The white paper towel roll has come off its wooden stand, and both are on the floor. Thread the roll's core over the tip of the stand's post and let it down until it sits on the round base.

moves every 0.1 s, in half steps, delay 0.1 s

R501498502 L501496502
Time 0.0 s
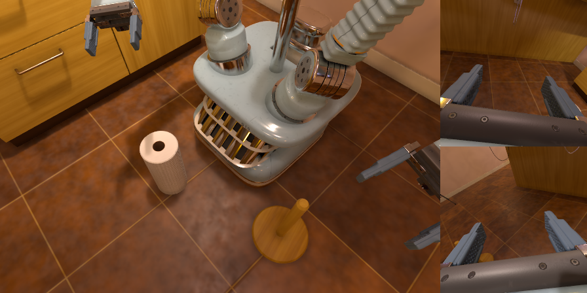C559 R440598372506524403401512497094e483541477 L558592276411522461458492590094e592539366

R501504502 L493504504499502498500
R499516504502496501500 L477518508499506496500
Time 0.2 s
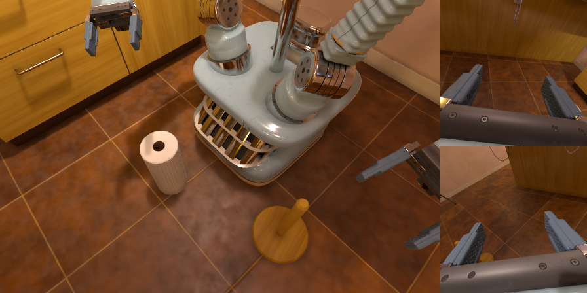C559 R440598372506524403401512497094e483541477 L557592276411522461458492590094e592539366

R498534507507494504500 L455538517498512492500
R496552509510490506500 L436556524497518490500
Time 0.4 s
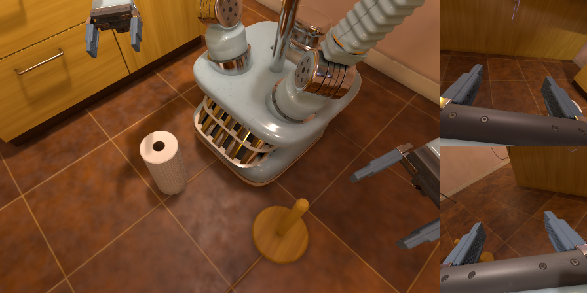C559 R440600372507525404401512496094e483541477 L555594277410523463460493592094e592539366

R496564509512488507500 L422570532496522487500
R496572509514488506500 L417578536498524484500
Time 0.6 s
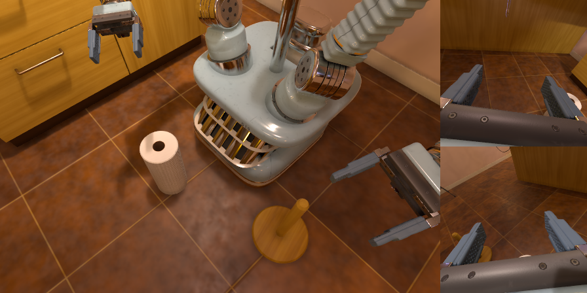C559 R439606373510529405401510493094e480541475 L548601280409526469466495594094e592540364

R497574511514488506500 L413578539498524484500
R496574514514486506500 L415578538498524484500
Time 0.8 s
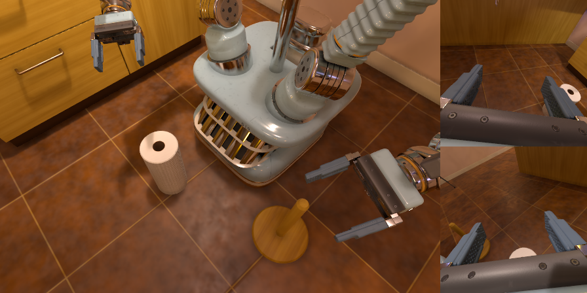C559 R439614374513534407401508489094e476541472 L539609283408531476474498597094e591540361

R496574514513486509500 L416578542496524485500
R495572512513486509500 L417578546496526485500
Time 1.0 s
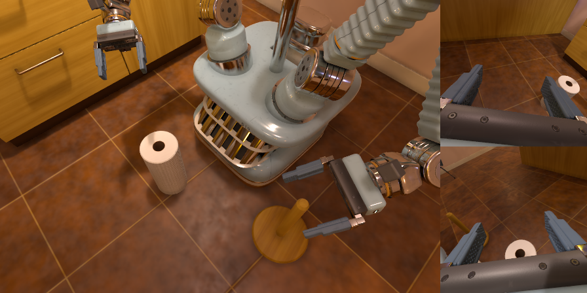C559 R439621375517539409401506485094e471542468 L530617287408536483482500598094e590541356

R495572512515488508500 L418576548498526484500
R495572512514488506500 L418576550498524484500
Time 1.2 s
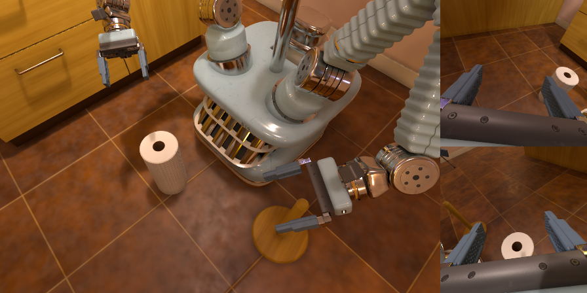C559 R438629376520543412402504480094e467543465 L522625292409540491491502600094e589542351

R497574511514488506500 L421576553498524484500
R497574513514486506500 L423576557496524485500
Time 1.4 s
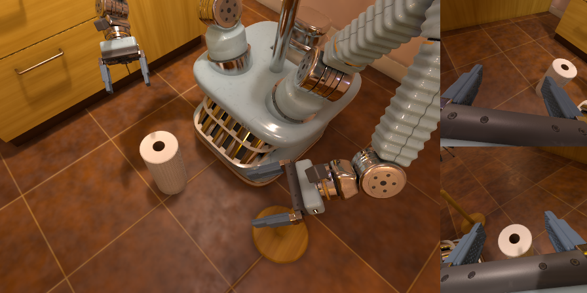C559 R438636377522548415403503476094e462545462 L514633296411545498499503600094e586543345

R496572514515486508500 L425572558496524485500
R495574512515486508500 L424572563496524485500
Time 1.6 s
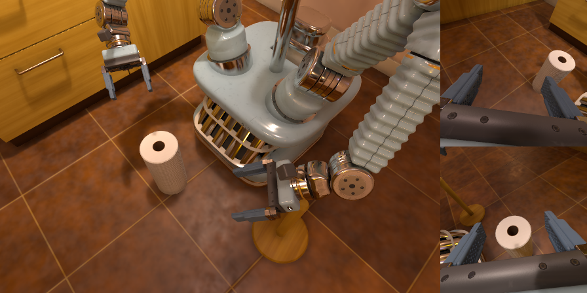C559 R437644378525552419404502472094e458547458 L506641302413550505508505600094e583545339

R495574512515488508500 L427572566498524484500
R495574512514488506500 L428572570498524484500
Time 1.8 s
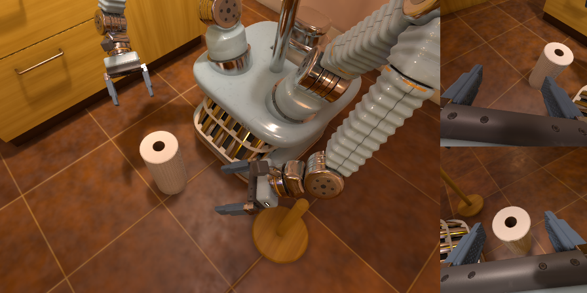C559 R437652379527557423405501467094e453549455 L498648308417555511517505598094e578547333

R497572511514488506500 L433568573498524486500
R496572509513488509500 L437566578496526487500
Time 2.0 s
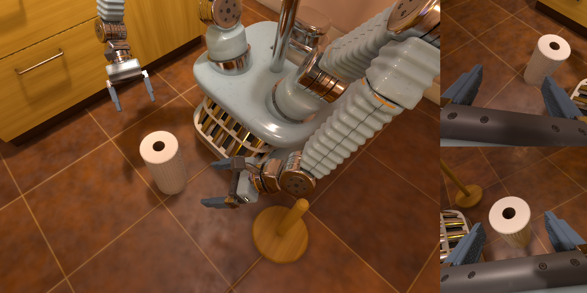C559 R436659381529561427407501464094e449552451 L491656315421559518525505597094e573550327

R498572509513488509500 L440566583496526485500
R500574506515486508500 L443566585496524485500
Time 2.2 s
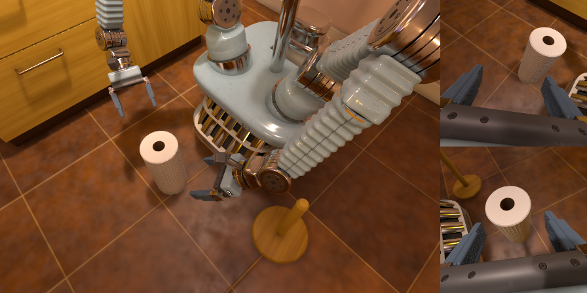C559 R436667381530565430408499460094e445556448 L485663323426563524534504594094e566554322

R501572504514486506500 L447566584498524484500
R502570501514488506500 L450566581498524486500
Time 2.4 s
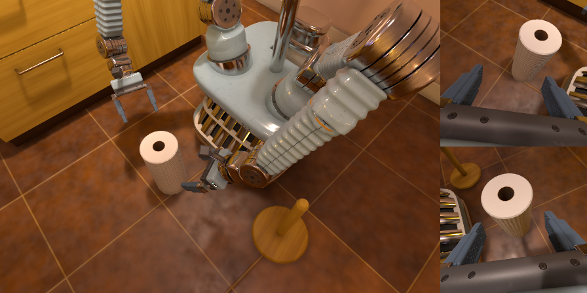C559 R436674382532569435411500455094e441559444 L479670332432567529542503591094e558558319

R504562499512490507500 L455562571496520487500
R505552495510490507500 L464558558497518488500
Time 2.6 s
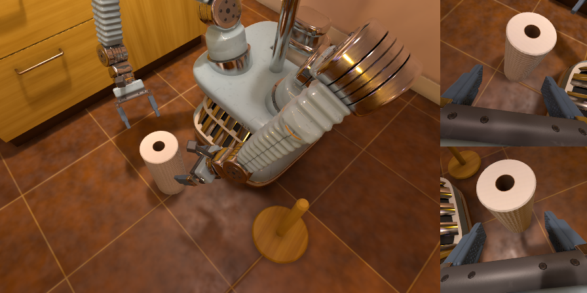C559 R436682382533573440412500452094e438563440 L474677339438571534550502587094e549562316

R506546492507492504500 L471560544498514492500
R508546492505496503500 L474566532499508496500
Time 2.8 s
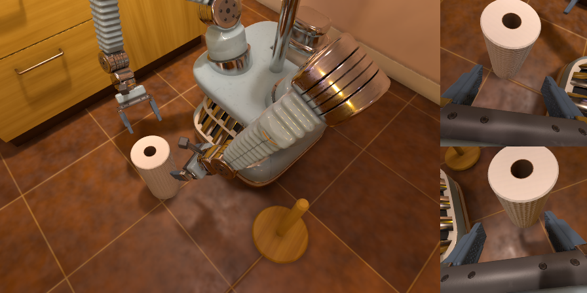C559 R436687381534575444414500449094e436567436 L471683345443573537555501584094e541567314

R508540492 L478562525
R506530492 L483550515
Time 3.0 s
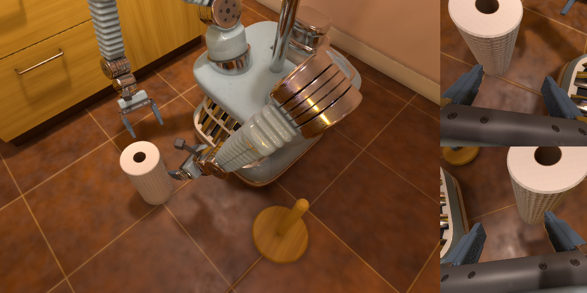C559 R437692380534576445415500448094e434570434 L468690348445574538557500582094e535572313

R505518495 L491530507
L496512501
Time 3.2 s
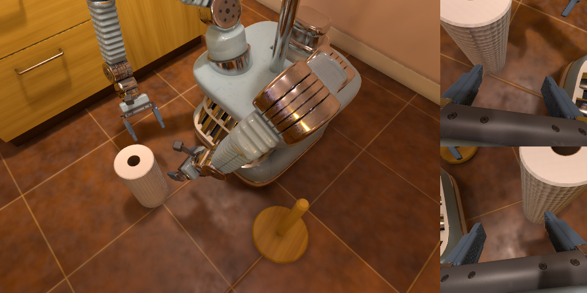C559 R438695380534576445415500448094e432573433 L467695349445574538557500582094e529577313

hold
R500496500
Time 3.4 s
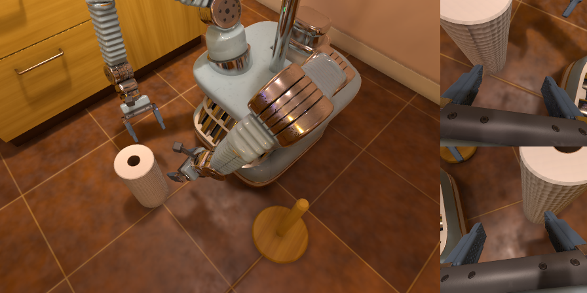C559 R438695379534576445415500448094e431574433 L466696349444574538556500583094e527578313

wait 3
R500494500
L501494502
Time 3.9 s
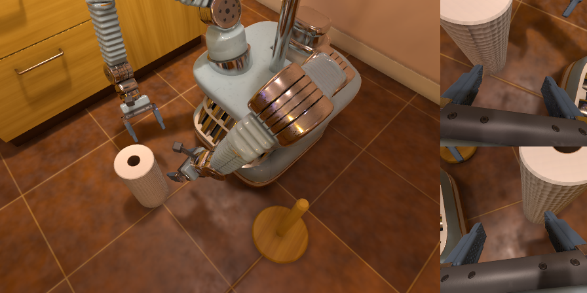C559 R438695379534576445415500448094e431574433 L466695349444574538556500583094e527578313

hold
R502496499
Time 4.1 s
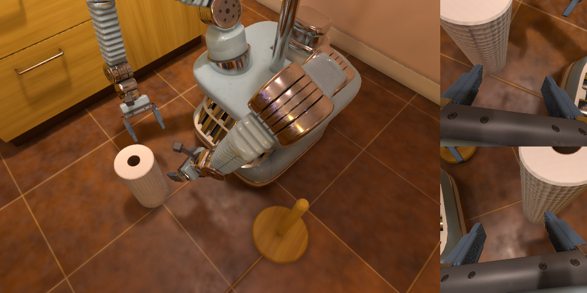C559 R438695379534576445415500448094e431574433 L466695349444574538556500583094e527578313

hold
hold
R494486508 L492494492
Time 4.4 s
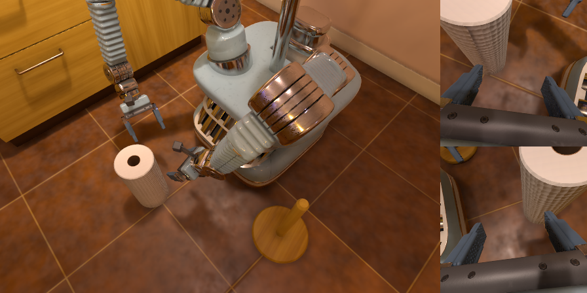C559 R438695379534576445415500448094e431574433 L466695350444574538556500583094e527578313

R488474516 L482492486499498498500
R476470511 L473488478499496498500
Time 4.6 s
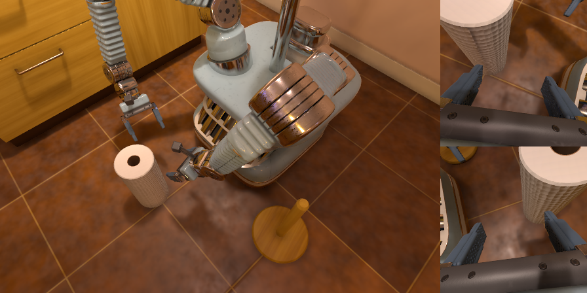C559 R437694380534576445415500448094e432573433 L465695349444574538556500583094e527578313

R463476496499502498500 L466488476500494500500
R450492468498502499500 L458486470500494500500
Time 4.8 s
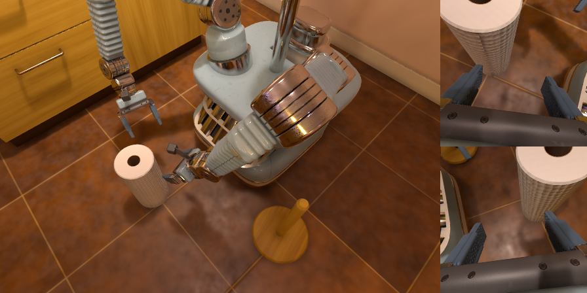C559 R435691381534576445415500448094e433571434 L463694347445575537555500584094e528578313

R440504448498504499500 L450486464500492500500
R443508439 L447490465500492500500e501520487
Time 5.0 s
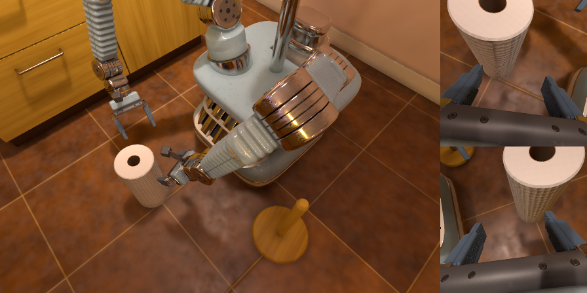C559 R429691378534576444414500449094e433571432 L458693344444575536553500585094e529579312

R450504441498502499500 L451496472500492500500
R472508454 L464508483500494500500
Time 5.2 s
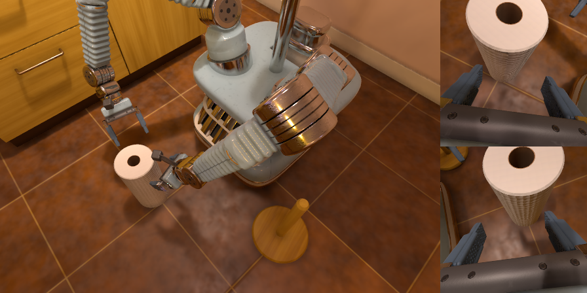C559 R423692371534575444414500449094e432575428 L453692340443575534551499586094e529580311

R490514465498502501500 L475516492499496502500
R504522476498502501500 L485522500499496502500
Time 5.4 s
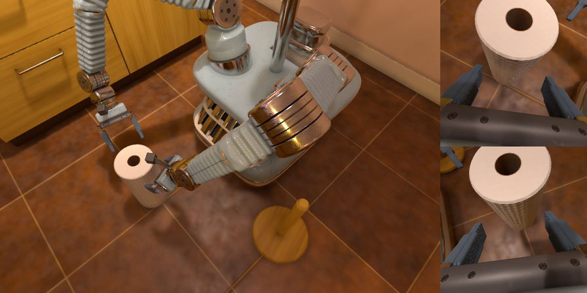C559 R421693367534575443414501449094e431578425 L449694339442575533549499587094e527582311

R506524484498502501500e491524484 L490520503
R504518493 L493512504
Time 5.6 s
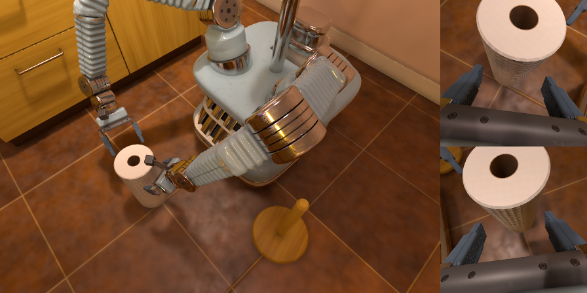C559 R421696365534574442413500450094e430580424 L448696339441574532548500588094e526585309

L498504501500500500500
hold
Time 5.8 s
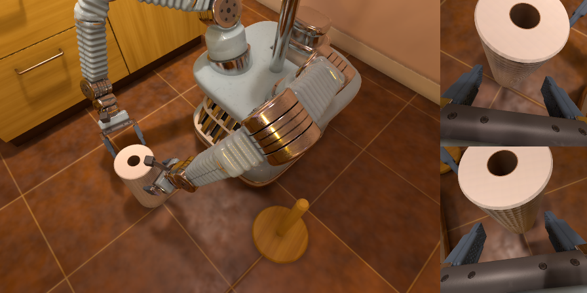C559 R422697364534574442413500450094e430582422 L447697339441574532548500588094e525587309

hold
L501496502
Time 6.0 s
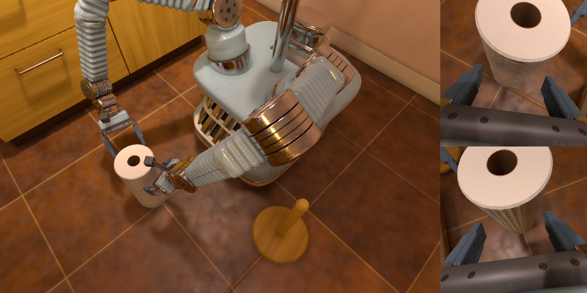C559 R422697364533574442413500450094e430582422 L447698339442575532548500588094e525587309

R503500497 L497498505
R506506492 L491504507
R509510487 L486510510
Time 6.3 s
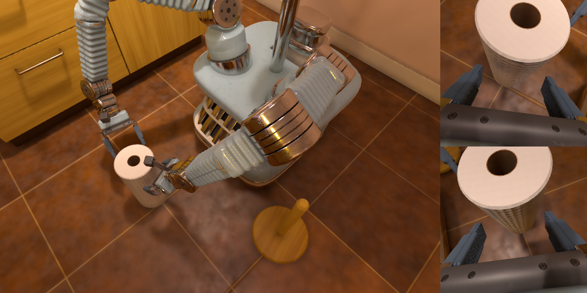C559 R422697364533574442413500450094e429582422 L447697339441575532548500588094e525587309

R510510483 L482512511
R512508482 L480508512
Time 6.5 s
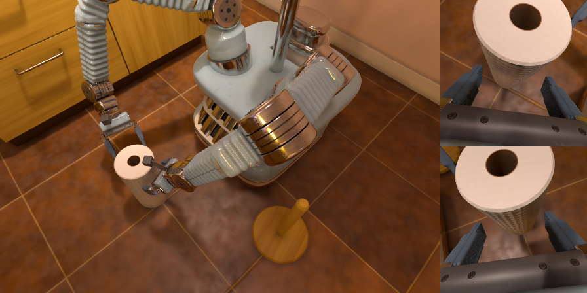C559 R422699363533574442413500450094e429583421 L446699340442575532548500588094e523588310

R514504482 L480504512
R514500482 L483502515
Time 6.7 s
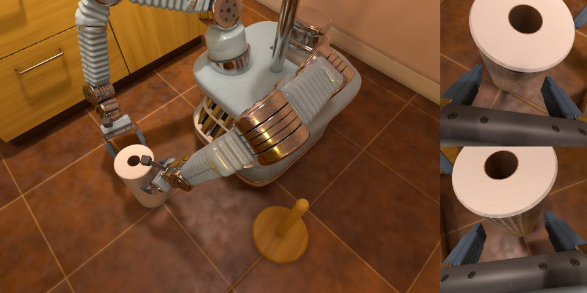C559 R424700361533574442413500450094e429584420 L444700341442575532548500588094e521589311

R514498484 L483498515
R515490486 L485490514
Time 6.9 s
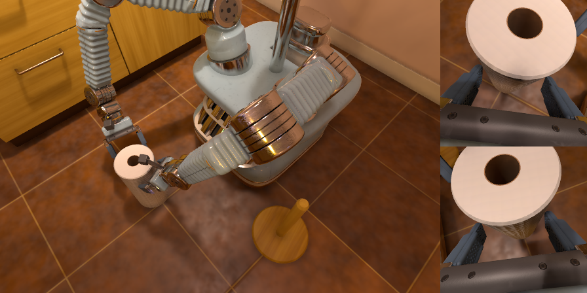C559 R425700359533575442413500451094e429584419 L442700342442575532548500588094e519589312

R515478487 L487476514
R515456487498498499500 L489454513
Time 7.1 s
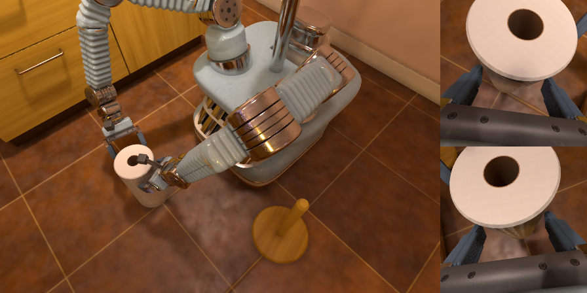C559 R425700359532575442413500451094e430584419 L442700342442575531547500588094e518589313

R514434490 L489430513e528470496
R514420490 L491418513
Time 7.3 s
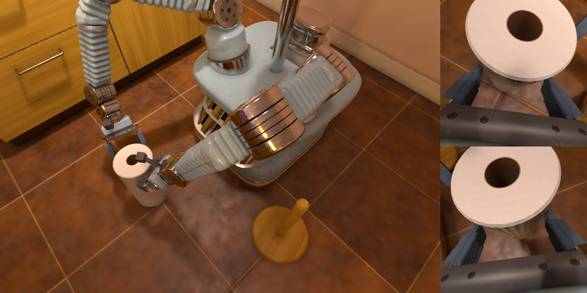C559 R425697359532575442412500452094e431581420 L441697342442576531547500588094e520587312

R512414492 L491414513
R512426492 L493426512
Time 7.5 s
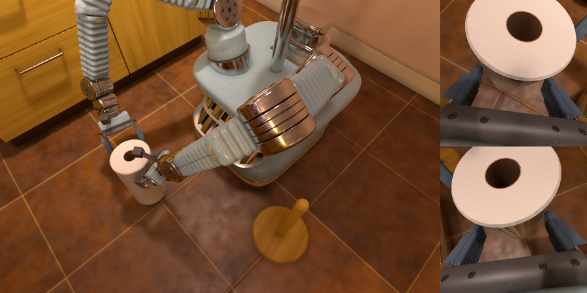C559 R425690358531575442412499452094e434575421 L441690342442576531547500588094e523582313

R512442492 L493440512
R512464492 L494462510
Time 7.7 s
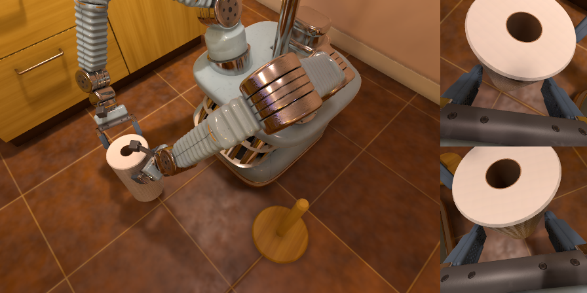C559 R425682358531575442412499452094e437570423 L441683343442575531547500588094e524574318

hold
R510492493
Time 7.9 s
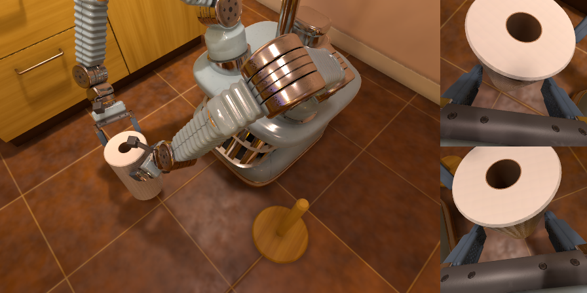C559 R425679358531575442412499452094e439568424 L441679343442575531547500588094e524571321

L493494510
hold
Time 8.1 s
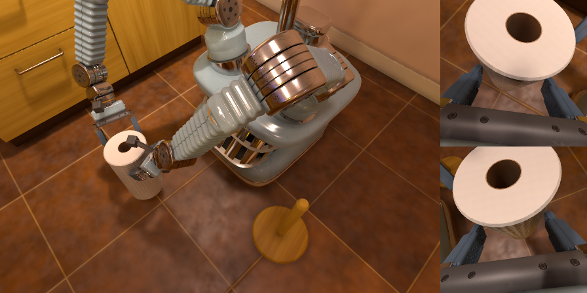C559 R425678358531575442412500452094e439567424 L441678343442575531547500588094e524570322

hold
R513484486 L497482503
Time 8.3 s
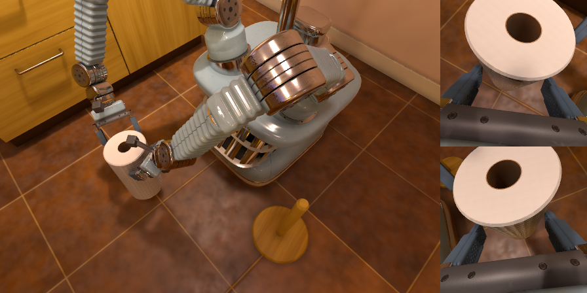C559 R425678358531575442412500452094e439567424 L441678343442575531547500588094e524570322

R514470477498494499500 L500466494501500502500
R519448464498490499500 L507446481501496502500
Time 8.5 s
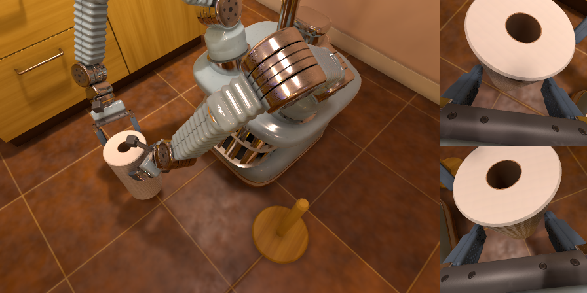C559 R425677357532575442412500452094e440567424 L441677342442575531547500588094e524570322

R524434454499488498500 L511432474502494501500
R530420446499488498500 L519420465502494501500
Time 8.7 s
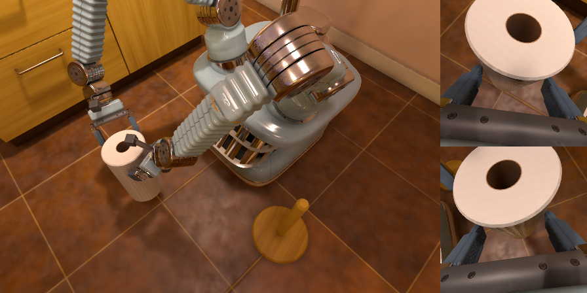C559 R426672354533575443414500450094e442565423 L442672339441575529544500590094e526566325

R536416444499488498500 L525414464502494501500
R543412444498486499500 L531412462501492502500
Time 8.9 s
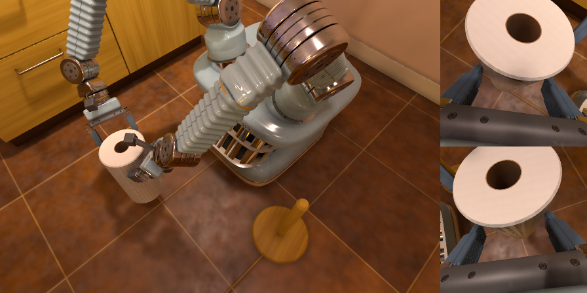C559 R428664349535575444415500447094e445562422 L445664335440575528542500591094e530560328

R549414445497486497500 L536412465501492502500
R554416448497486497500 L540416466501492502500
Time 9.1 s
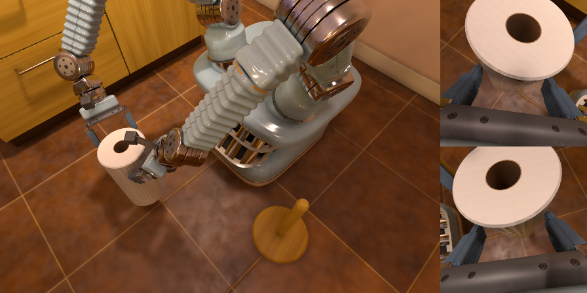C559 R432656344537575445417500444094e449559421 L449656331439575526539500592094e535555332

R558418448499486498500 L545418469502492501500
R566422453499486498500 L552422471502492499500
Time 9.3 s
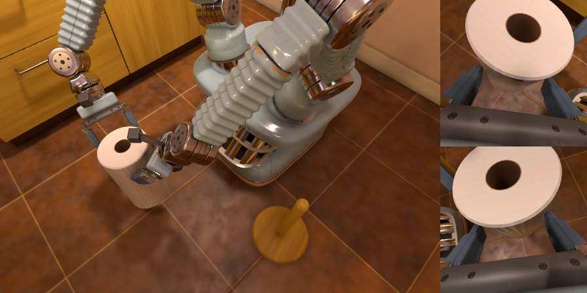C559 R436648340539575446419501442094e453557421 L454648326439575524535500594094e542550335

R572424453498486499500 L556424472502492499500
R579428455497486497500 L563426474501492502500
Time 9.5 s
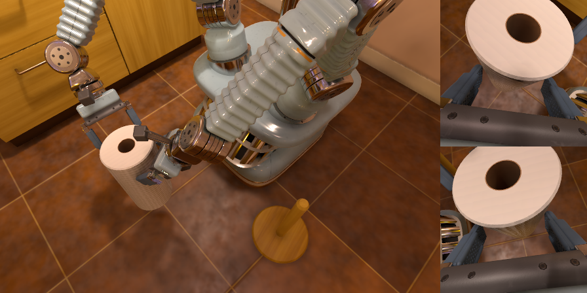C559 R441641336541575448421501439094e457554420 L459641323438576522532499595094e549546338

R582432458497486497500 L566430475501492502500
R587438461499486496500 L571436478502492501500
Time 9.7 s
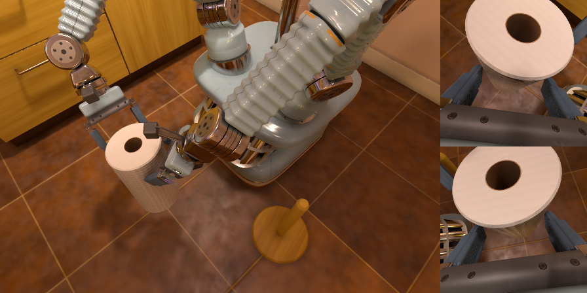C559 R448635331543575450423501436094e460552420 L466634320437576519529499596094e557543341

R590440464499486498500e540484489 L574440481502492499500
R597446467498486499500e540486489 L580446482502492499500
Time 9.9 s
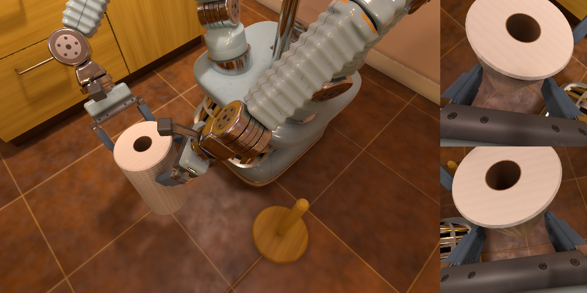C559 R455629328545575451425502434094e464550420 L474629317437576518526499597094e565542343

R599450468498486499500 L581450486501492502500
R600456472497486497500 L584454487502492501500
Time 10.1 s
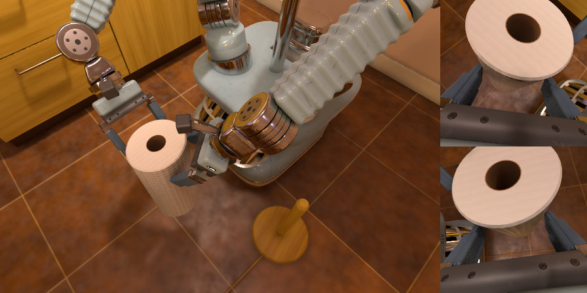C559 R463624325546575453427502431094e468549419 L482624314437576515523499597094e575541346

R605456473497486497500 L587456490502492501500
R606460477498486499500 L587462492502492501500
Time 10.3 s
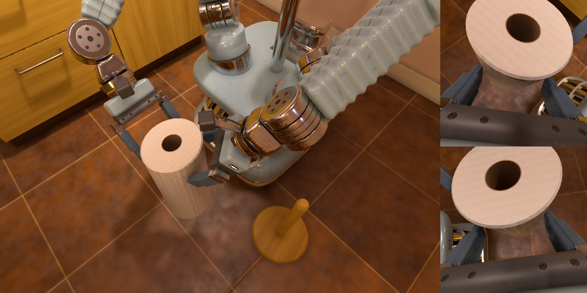C559 R472620322548575454430502429094e471548418 L491620312436576513519499598094e585542348

R608464478499486498500 L590466494502492501500
R609468480499484498500 L590470495502492501500
